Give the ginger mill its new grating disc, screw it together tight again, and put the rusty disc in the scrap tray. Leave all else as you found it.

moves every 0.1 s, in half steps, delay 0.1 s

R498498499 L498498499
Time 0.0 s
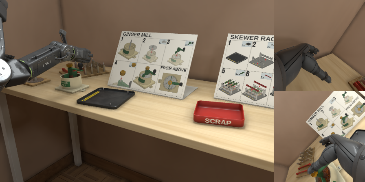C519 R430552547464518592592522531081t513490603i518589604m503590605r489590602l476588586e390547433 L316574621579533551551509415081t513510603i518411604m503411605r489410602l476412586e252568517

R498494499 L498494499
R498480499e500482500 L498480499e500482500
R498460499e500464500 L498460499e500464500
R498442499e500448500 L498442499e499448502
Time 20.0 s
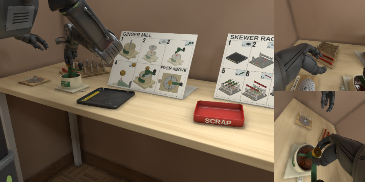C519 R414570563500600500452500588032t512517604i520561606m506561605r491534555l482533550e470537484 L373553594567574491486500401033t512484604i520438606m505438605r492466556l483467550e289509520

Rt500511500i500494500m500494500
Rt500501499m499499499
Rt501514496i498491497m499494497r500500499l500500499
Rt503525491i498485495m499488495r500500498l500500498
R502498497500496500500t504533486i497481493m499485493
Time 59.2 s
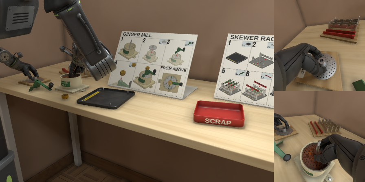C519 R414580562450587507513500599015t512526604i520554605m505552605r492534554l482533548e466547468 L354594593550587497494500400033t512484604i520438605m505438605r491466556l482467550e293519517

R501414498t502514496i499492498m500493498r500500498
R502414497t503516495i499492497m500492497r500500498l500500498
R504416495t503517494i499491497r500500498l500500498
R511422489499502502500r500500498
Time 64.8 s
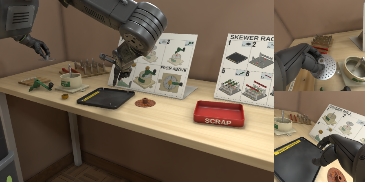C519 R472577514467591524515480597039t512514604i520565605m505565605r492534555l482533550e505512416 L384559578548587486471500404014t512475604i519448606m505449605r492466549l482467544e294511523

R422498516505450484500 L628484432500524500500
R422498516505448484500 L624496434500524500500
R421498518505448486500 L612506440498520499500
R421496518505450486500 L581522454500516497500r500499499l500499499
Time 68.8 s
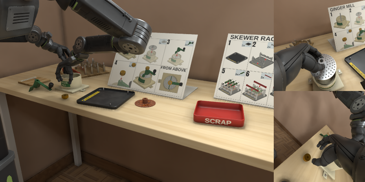C519 R416579526487599506410486542039t512514604i520565605m505565605r492534555l482533550e497525466 L413567563546586478454502411014t512475604i519448606m505449605r492465547l482465543e311521527

L498512499
L498512499
L500512497
L500508497
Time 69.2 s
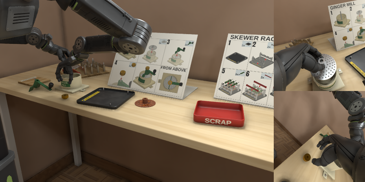C519 R416579526487599506410486542039t512514604i520565605m505565605r492534555l482533550e497525466 L413569563546586478454502411014t512475604i519448606m505449605r492465547l482465543e311522527

L500504497
hold
hold
hold
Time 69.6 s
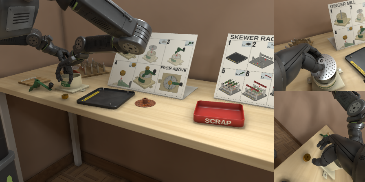C519 R416579526487599506410486542039t512514604i520565605m505565605r492534555l482533550e497525466 L413570563546586478454502411014t512475604i519448606m504449605r492465547l482465543e311523526

L500522497
L498546499
L498564499
L498568496
L498558496
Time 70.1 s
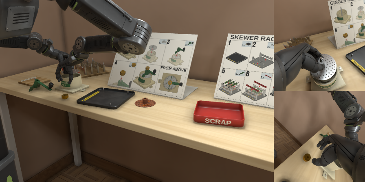C519 R416579526487599506410486542039t512514604i520565605m505565605r492534555l482533550e497525466 L413577563546586478454502411014t512475604i519448606m504449605r492465547l482465543e313526525

L498544496
L500526497
hold
hold
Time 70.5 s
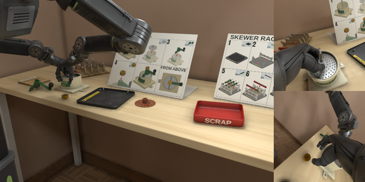C519 R416579526487599506410486542039t512514604i520565605m505565605r492534555l482533550e497525466 L413584563546586478454502411014t512475604i519448606m504449605r492465547l482465543e314528523

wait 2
Lt501491498i500505499m500504499
Lt500499500i500500501m500500501
Lt500501500i500499500m500499500
Lt500502500i499498500m500498500
Li499498499m500497499
Lt500503500i500497500m500496500
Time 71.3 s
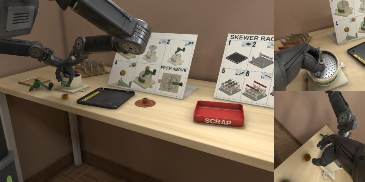C519 R416579526487599505410486542039t512514604i520565605m505565605r492534555l482533550e497525466 L413584563546586478454502411018t512477605i519446606m505448605r492465547l482465543e314528523

Lt500507500i500492500m500489500r500501503l500501503
Lt501506500m500488500
Lm501489500r500502504l500502505
Li501498499m501497500r500501505l500500503
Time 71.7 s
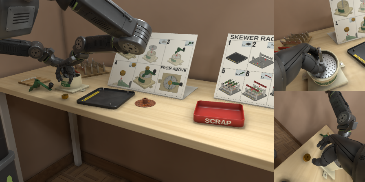C519 R416579526487599506410486542039t512514604i520565605m505565605r492534555l482533550e497525466 L413584563546586478454502411031t512483605i519440606m505439605r492466549l482466545e314528523

Lm501501500
Ll501500501
Lm500502500r500499502l501501502
hold
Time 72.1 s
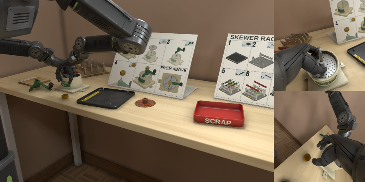C519 R416579526487599505410486542039t512514604i520565605m505565605r492534555l482533550e497525466 L413584563546586478454502411034t513484605i520438605m506437605r492466555l482467549e314528523

Lr500500501
Ll500500501
L498482499
L498454499
L492424501
L481408505e469454521
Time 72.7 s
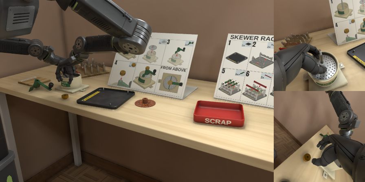C519 R416579526487599505410486542039t512514604i520565605m505565605r492534555l482533550e497525466 L412579563546586478454502411034t513484605i520438605m506438605r492466556l482467550e313526524

L462404514502500501500
L440406522
L417418522501498506500
L398436515501494511500
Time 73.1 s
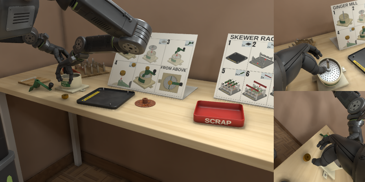C519 R416579526487599505410486542039t512514604i520565605m505565605r492534555l482533550e497525466 L405565566545587479455502411034t513484605i520438605m506438605r492466556l482467550e304517526

L385458502505490516500
L376480491507486523500
L375504485509482527500
L379526483510480530500e436472458
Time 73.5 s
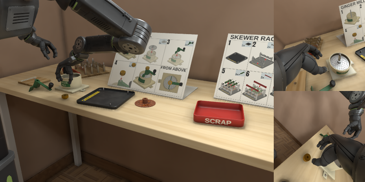C519 R416579526487599505410486542039t512514604i520565605m505565605r492534555l482533550e497525466 L386560566537592485461501408034t513484605i520438605m506438605r492466556l482467550e291511521

L388550482508480532500
L395570482508480532500
L417568484508484526500
L446548489
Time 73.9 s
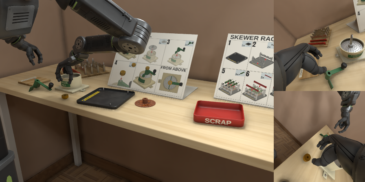C519 R416579526487599505410486542039t512514604i520565605m505565605r492534555l482533550e497525466 L369569564523597493471500404034t513484605i520438605m506438605r492466556l482467550e284509515

hold
hold
hold
hold
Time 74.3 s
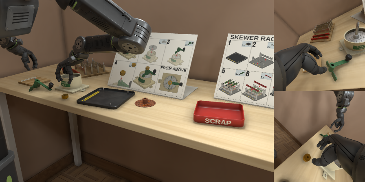C519 R416579526487599505410486542039t512514604i520565605m505565605r492534555l482533550e497525466 L365572564520598494473500404034t513484605i520438605m506438605r492466556l482467550e283509513

hold
L506528495502500501500
L512556491
L516570489503500502500
L515566491
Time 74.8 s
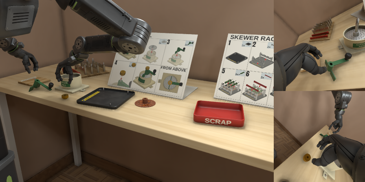C519 R416579526487599506410486542039t512514604i520565605m505565605r492534555l482533550e497525466 L366579563519598495473500404034t513484605i520438605m506438605r492466556l482467550e285513513

L513554493
L509546495
L508540496
L508538496
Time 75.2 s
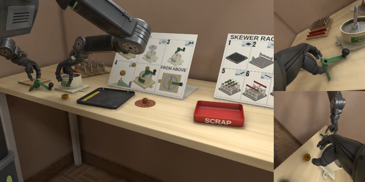C519 R416579526487599506410486542039t512514604i520565605m505565605r492534555l482533550e497525466 L368587562519598496473501404034t513484605i520438605m506438605r492466556l482467550e288518513

L505526496
hold
hold
hold
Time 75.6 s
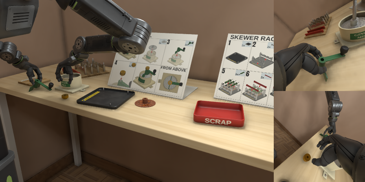C519 R416579526487599505410486542039t512514604i520565605m505565605r492534555l482533550e497525466 L369590562519598496473501404034t513484605i520438605m506438605r492466556l482467550e290520513

L500500497
hold
Lt500497500i500502500m500502500
L500498500498500499500t500495500i500504500m500504500
Lt500495500m500504500
Lt500495500i500504500m500504500
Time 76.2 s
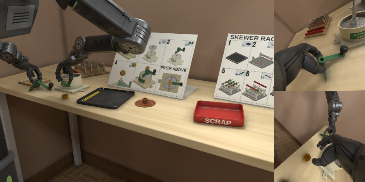C519 R416579526487599505410486542039t512514604i520565605m505565605r492534555l482533550e497525466 L369591562519598495473501404027t513480605i520441605m506441605r492466556l482467550e290520513

L500498497498500499500t500496500i500504500m500504500
Lt500496500i500504500m500504500
Lt500496500i500504500m500504500
Lt500501500i500499500m500505500
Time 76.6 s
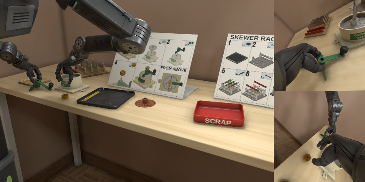C519 R416579526487599505410486542039t512514604i520565605m505565605r492534555l482533550e497525466 L369590562520598495473500404020t513477605i520444605m506444605r492466556l482467550e290520513

Lt500496499i499501500m500501500
L501500498t501489497i499504499m499503498r500500498l500500499
L501496498t501485496i499506499m499504498l500500498e501494506
L501480498t501489497i499505499m500504498r500500497l501500498e497488508
L501458498501500498500t501489497i499506498m500505498l501500498e490478510
